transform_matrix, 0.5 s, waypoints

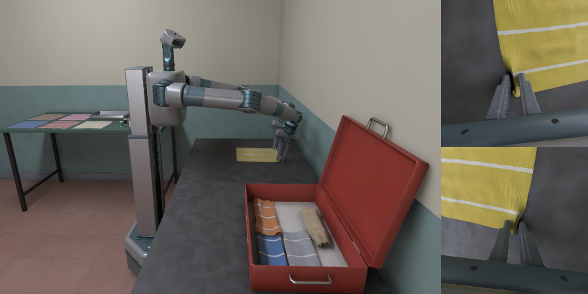R 684 -88 18, -23 9 -97, 97 -1 -23, 17. L 686 106 18, -23 -8 -97, -97 1 23, 17. Base. Camera 433 -1718 625, -5 95 -31, 100 5 -1
right matrix: 0.027 0.972 -0.231 0.684 0.996 -0.007 0.089 -0.088 0.085 -0.233 -0.969 0.018; gripper: 0.017
left matrix: 0.009 -0.972 -0.234 0.686 -0.997 0.010 -0.079 0.106 0.079 0.234 -0.969 0.018; gripper: 0.017
base: 0.000 0.000 0.000

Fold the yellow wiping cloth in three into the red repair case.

right matrix: 0.013 0.994 -0.104 0.708 0.999 -0.008 0.049 -0.089 0.048 -0.105 -0.993 0.023; gripper: 0.030
left matrix: -0.008 -0.995 -0.102 0.710 -0.999 0.013 -0.049 0.114 0.050 0.102 -0.994 0.023; gripper: 0.030
